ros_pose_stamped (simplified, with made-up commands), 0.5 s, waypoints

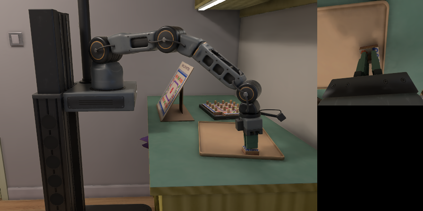R 597 -317 41, 11 -1 -99, -6 -100 1, 11. Base. Camera 238 -1207 406, 4 97 -24, 100 -4 0
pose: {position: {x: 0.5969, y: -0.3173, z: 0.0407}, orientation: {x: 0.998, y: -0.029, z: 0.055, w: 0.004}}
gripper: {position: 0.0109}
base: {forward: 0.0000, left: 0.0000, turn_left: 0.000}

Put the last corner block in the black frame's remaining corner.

pose: {position: {x: 0.5971, y: -0.3021, z: 0.0909}, orientation: {x: 0.998, y: -0.023, z: 0.053, w: 0.003}}
gripper: {position: 0.0000}
